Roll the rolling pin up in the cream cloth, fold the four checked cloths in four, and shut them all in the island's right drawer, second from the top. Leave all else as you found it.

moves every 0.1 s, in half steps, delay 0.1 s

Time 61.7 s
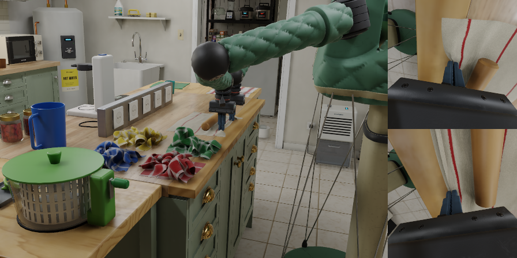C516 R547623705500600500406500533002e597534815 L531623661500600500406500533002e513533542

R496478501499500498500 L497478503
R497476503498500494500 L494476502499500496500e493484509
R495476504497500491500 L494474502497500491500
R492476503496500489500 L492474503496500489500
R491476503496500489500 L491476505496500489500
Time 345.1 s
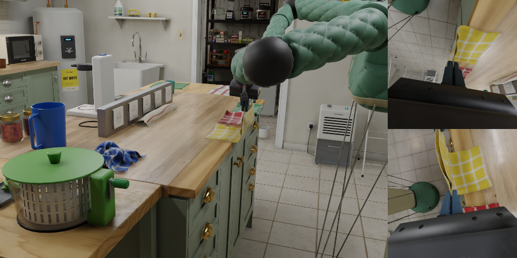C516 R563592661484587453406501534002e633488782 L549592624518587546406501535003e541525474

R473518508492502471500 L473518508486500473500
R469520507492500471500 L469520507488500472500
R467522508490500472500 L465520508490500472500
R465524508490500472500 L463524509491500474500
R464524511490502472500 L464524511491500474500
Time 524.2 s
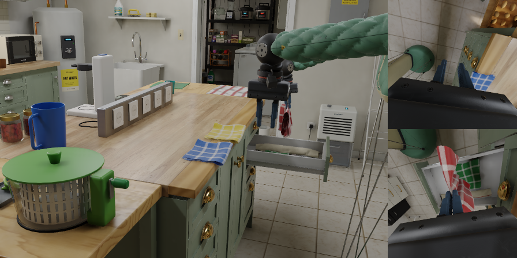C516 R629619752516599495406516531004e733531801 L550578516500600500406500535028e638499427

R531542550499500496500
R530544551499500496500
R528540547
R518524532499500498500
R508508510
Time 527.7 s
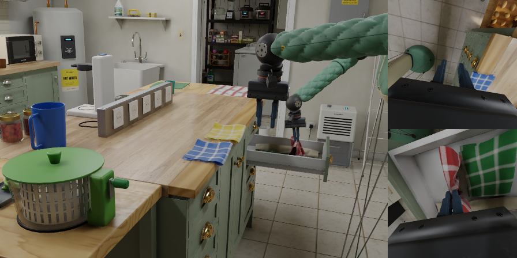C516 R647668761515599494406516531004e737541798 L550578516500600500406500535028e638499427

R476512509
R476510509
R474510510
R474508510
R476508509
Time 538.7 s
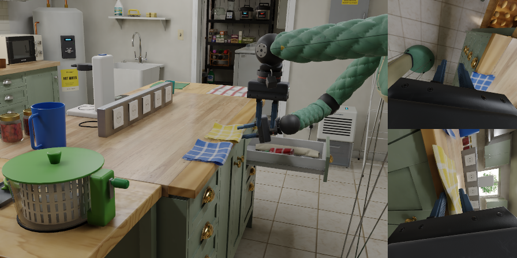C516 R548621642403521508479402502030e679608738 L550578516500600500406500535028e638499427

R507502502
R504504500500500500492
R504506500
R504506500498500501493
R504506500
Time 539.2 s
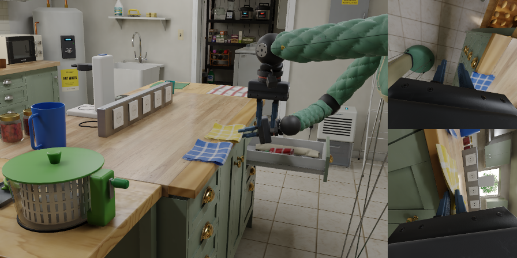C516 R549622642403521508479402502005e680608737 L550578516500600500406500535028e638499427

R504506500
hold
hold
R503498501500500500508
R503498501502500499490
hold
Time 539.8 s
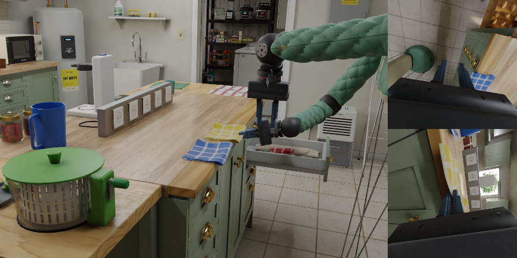C516 R549624642403521508479402502005e680609737 L550578516500600500406500535028e638499427

hold
hold
hold
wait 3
R503492501496500489500
R503486501492500478500
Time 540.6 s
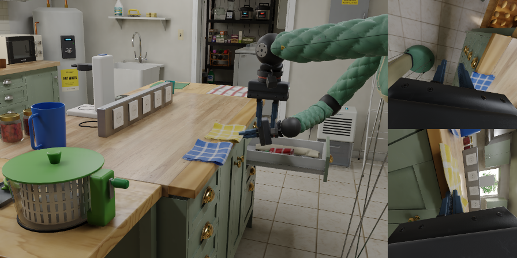C516 R549624642403522508479402502004e680609737 L550578516500600500406500535028e638499427

R503482501490498474500e466480511
R503480501490500474500
R503480501492500473500
R504480499492500473500
R503482501492500473500
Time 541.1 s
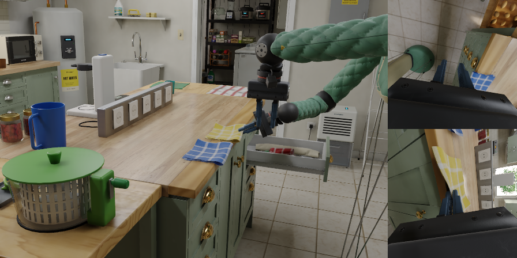C516 R549620642410544505457410509004e674605740 L550578516500600500406500535028e638499427

R503480501490500474500
R504482500490500474500
R503482501490500472500
R503484501491500471500
R504484500491500471500
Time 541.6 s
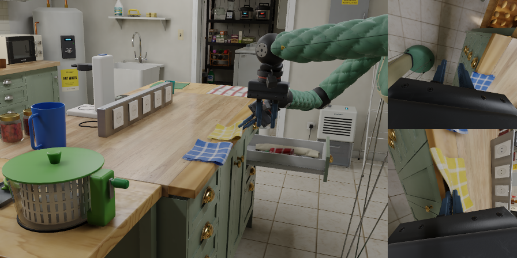C516 R549616642424565501436425517004e667601741 L550578516500600500406500535028e638499427

R505482502490500472500e463478497
R504482500490500472500
R504480500491500471500
R504482500491500469500
R504482500489500470500
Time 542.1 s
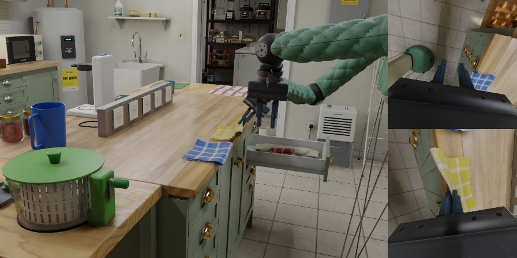C516 R550611642445584494418448523004e658595740 L550578516500600500406500535028e638499427

R506480500488500468500
R508478499487500466500
R506476500489500466500
R506476500490500467500
R508476499488500468500
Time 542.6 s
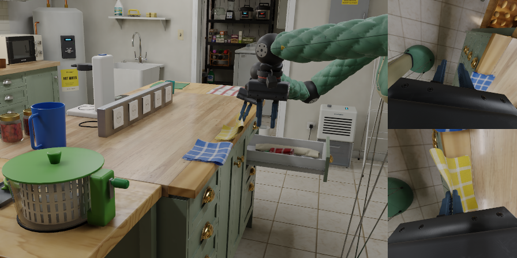C516 R550607641469594486407474526004e652592737 L550578516500600500406500535028e638499427

R512472498490500472500
R515468499493500477500
R519468499494500479500
R523468500493500481500
R531472503494500485500e487480511
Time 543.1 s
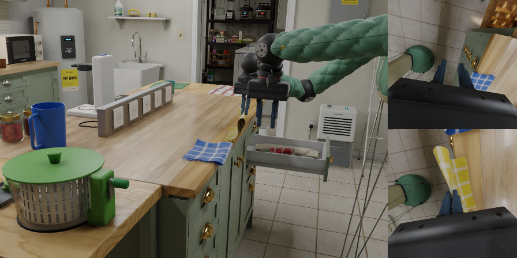C516 R554599641493597477404499527004e645590734 L550578516500600500406500535028e638499427

R540476509497500491500e493466533
R547480519497500493500e504472539
R552484525497500493500e512474545
R554492531e519472551
R553496538e529478549
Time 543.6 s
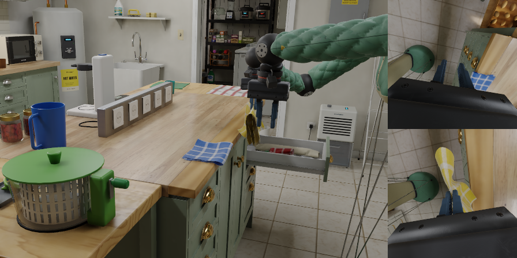C516 R564595644499597475404506527004e647584743 L550578516500600500406500535028e638499427

R555504546e542494544
R555510550
R555512556
R558514564
R559514568
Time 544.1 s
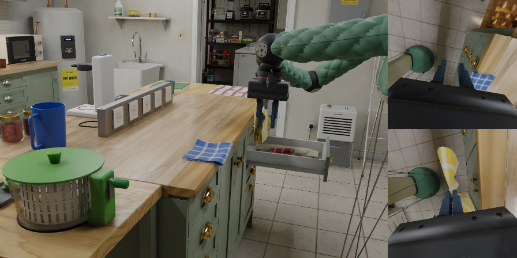C516 R578598657499597475404506527004e661581757 L550578516500600500406500535028e638499427

R561516571
R558516570
R558518570
R556516569
R557518568499500498500
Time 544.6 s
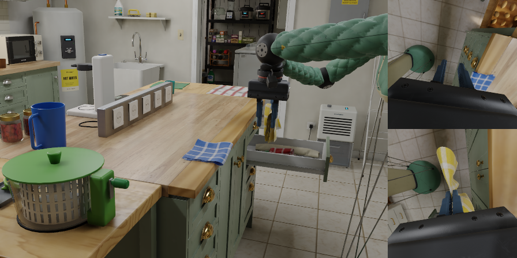C516 R595603677499597475404506527004e687577774 L550578516500600500406500535028e638499427

R554516565
R555518567
R556516569
R557518568e580472532
R556518569e581480523
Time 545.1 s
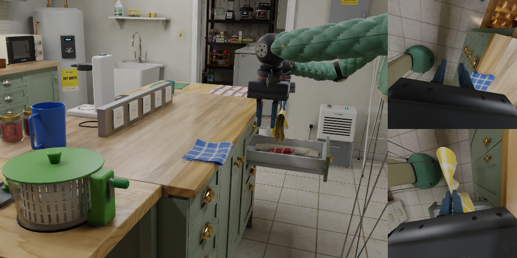C516 R607607693500597475404507527004e704571783 L550578516500600500406500535028e638499427

R557520573e584472524
R557518573
R554518572
R554520572
R554522570
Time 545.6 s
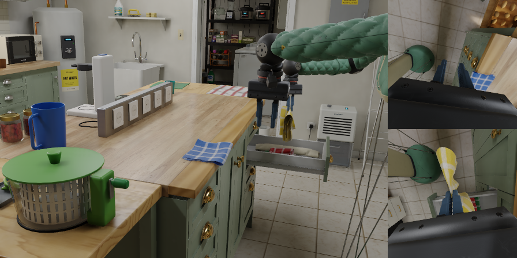C516 R621613712500597475404507527004e727560790 L550577516500600500406500535028e638499427

R554522570
R553522568
R552522564
R549522563
R549522563
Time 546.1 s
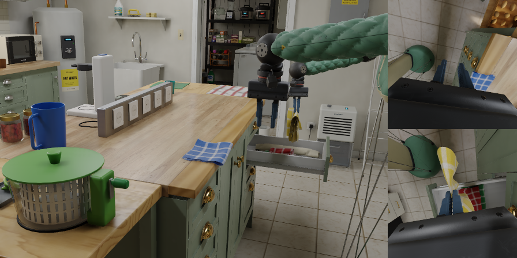C516 R635619729500597475404507527004e745544795 L550578516500600500406500535028e638499427

R547522557
R546524555
R545526552
R544526550
R541526547
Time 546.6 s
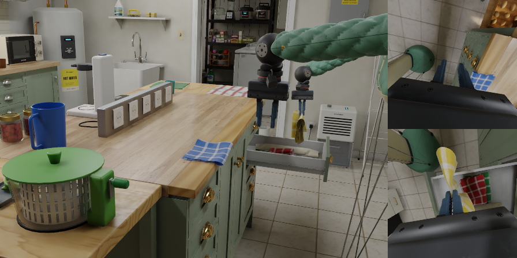C516 R647627745500597475404507527004e758526798 L550578516500600500406500535028e638499427

R540526545
R539528543
R539530541
R535528538
R522516524
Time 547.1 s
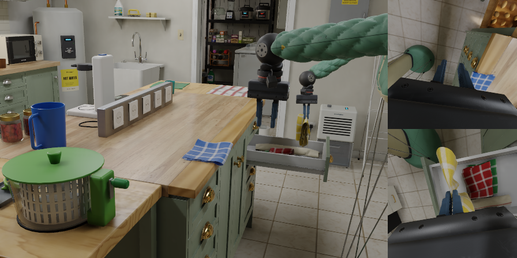C516 R656634756500597475404507527004e762519798 L550577516500600500406500535028e638499427

hold
hold
R502496499
hold
hold
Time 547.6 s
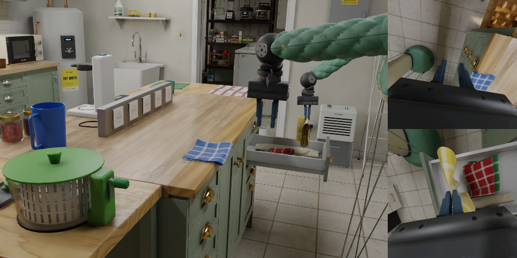C516 R658636758500597475404507527004e763517798 L550577516500600500406500535028e638499427

hold
hold
hold
hold
hold
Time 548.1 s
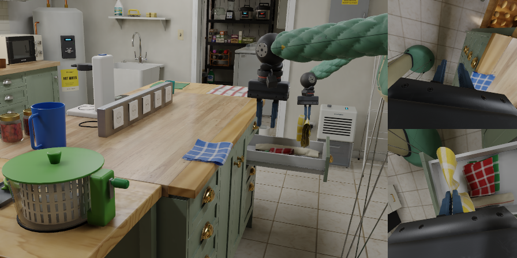C516 R658636757500597475404507527004e763517798 L550577516500600500406500535028e638499427

hold
hold
hold
hold
hold
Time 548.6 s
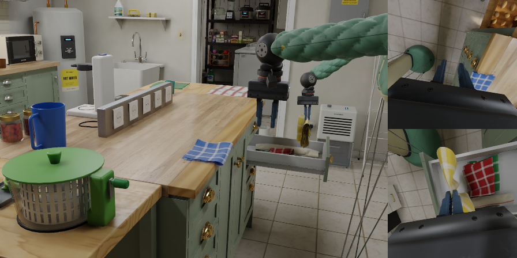C516 R658636757500597475404507527004e763517798 L550577516500600500406500535028e638499427

hold
R506502498
R522520490
R541538483501500502500
R546546481501500504500
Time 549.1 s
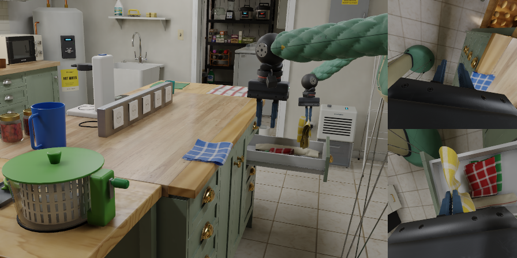C516 R661639756500597475404507527004e763517798 L550578516500600500406500535028e638499427

R542546482501500504500
R535546485
R526544488501500502500
R519542493
R514538497
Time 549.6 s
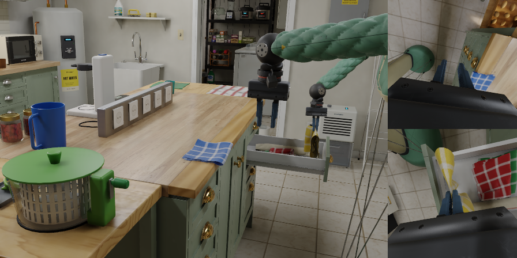C516 R669651752497597476404504527004e764519797 L551577516500600500406500535028e638499427

R511538496
R509536495
R507534497
R504530500
R500526500
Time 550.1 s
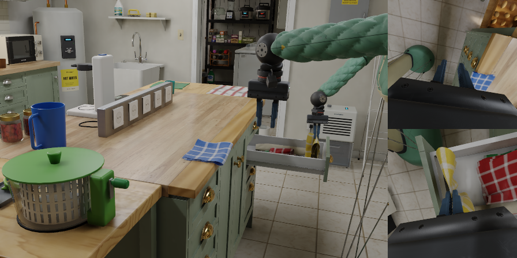C516 R671661752497597476404504527004e764525796 L550577516500600500406500535028e638499427

R494524502
R487522505
R481520507499500498500
R479518508
R479516508499500498500
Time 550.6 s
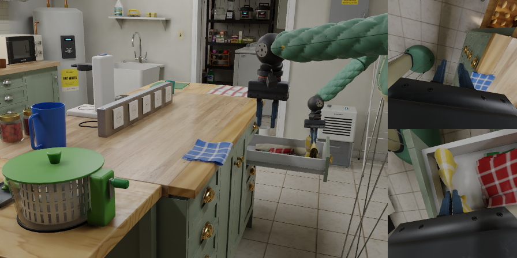C516 R668668753498597476404505527004e762533795 L550577516500600500406500535028e637499427

R479516508499500498500
R479514508499500498500
R477516507499500498500
R478514508499500496500
R478514508499500496500
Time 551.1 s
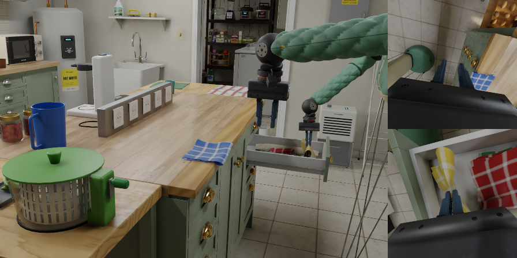C516 R661673755500597474404507527004e759543793 L550577516500600500406500535028e638499427

R478510510
R487506505501500497500
hold
R502498499
hold
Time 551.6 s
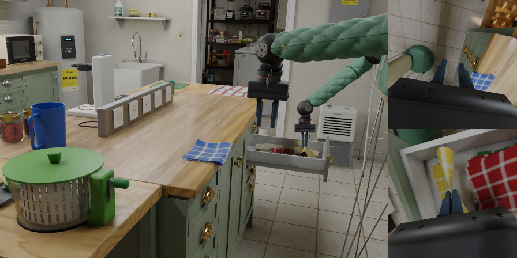C516 R658675756502597475404509527004e757547792 L550577516500600500406500535028e638499427

hold
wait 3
R494504502497500499500
R489510504
R485514506499500496500
R483516506
